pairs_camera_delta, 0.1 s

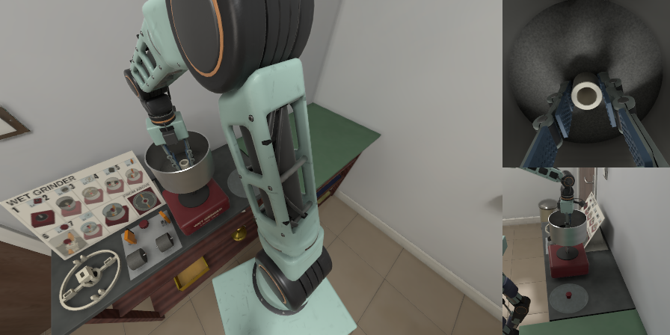R -239 -14 600, 1 66 75, 91 -32 26, 33. Base. Camera 713, 0 -67 -75

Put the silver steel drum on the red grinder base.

position x=-3 y=+10 z=-14 rotation rx=-0.3 ry=-0.1 rz=-0.1 grip=-33
